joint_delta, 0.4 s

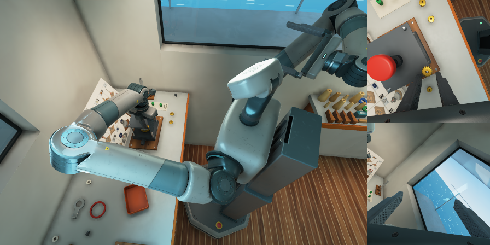R joints 36 135 103 135 142 -114 56, 55 -267 1406, 95 -30 -8, -17 -72 67, 128. L joints 118 23 -113 117 -71 69 -1, 489 60 992, 0 0 -100, -100 -5 0, 36. Torso joints 663. Base. Camera 86 430 1783, 26 -50 -82, -89 -45 0

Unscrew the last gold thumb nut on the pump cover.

R499500500500499500500500 L495500492462507507460464 B500500500
